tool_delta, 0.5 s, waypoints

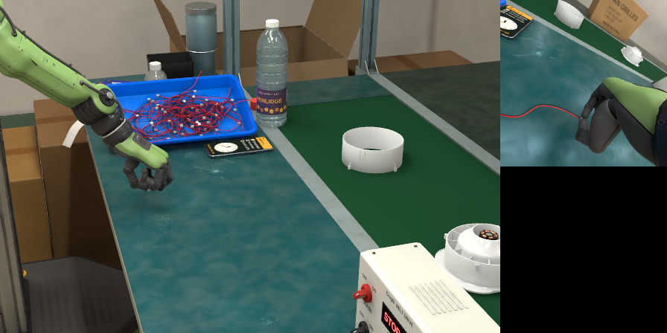R -208 750 1458, -4 100 2, 100 4 -7, 0, tips 18 36 106, 19 52 108, 6 44 65, -10 42 57. Camera 781, 0 43 90, 100 0 0

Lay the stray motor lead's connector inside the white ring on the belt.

R501501492501500498501t500504498i501497498m500500500r500499500
